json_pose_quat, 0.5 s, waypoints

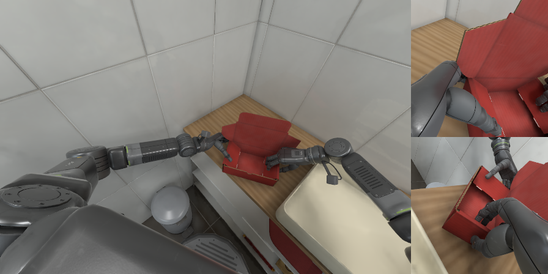R 477 -124 845, -1 17 -99, -7 98 17, 28, tips 16 37 123, 24 80 126, 6 81 125, -10 41 63, -21 39 57. L 495 79 859, 6 -84 -54, -100 -8 2, 96, tips 21 10 123, 21 -100 125, 4 -106 125, -12 -107 122, -28 -105 102. Base. Head 22 50. Camera 65 29 1449, 59 24 -77, 38 -93 0
{"right": {"position": [0.477, -0.124, 0.845], "rotation": [0.003, 0.035, -0.996, -0.086], "gripper": 0.028, "thumb": [0.016, 0.037, 0.123], "index": [0.024, 0.080, 0.126], "middle": [0.006, 0.081, 0.125], "ring": [-0.010, 0.041, 0.063], "little": [-0.021, 0.039, 0.057]}, "left": {"position": [0.495, 0.079, 0.859], "rotation": [0.329, 0.649, -0.591, 0.348], "gripper": 0.096, "thumb": [0.021, 0.010, 0.123], "index": [0.021, -0.100, 0.125], "middle": [0.004, -0.106, 0.125], "ring": [-0.012, -0.107, 0.122], "little": [-0.028, -0.105, 0.102]}, "base": [0.000, 0.000, 0.000], "head": [0.385, 0.874]}

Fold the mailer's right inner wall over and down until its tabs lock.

{"right": {"position": [0.477, -0.121, 0.843], "rotation": [0.001, 0.035, -0.998, -0.059], "gripper": 0.012, "thumb": [0.016, 0.039, 0.122], "index": [0.023, 0.077, 0.126], "middle": [0.006, 0.078, 0.125]}, "left": {"position": [0.496, 0.081, 0.854], "rotation": [0.324, 0.650, -0.594, 0.346], "gripper": 0.095, "thumb": [0.014, 0.008, 0.123], "index": [0.020, -0.098, 0.126]}, "head": [0.387, 0.874]}
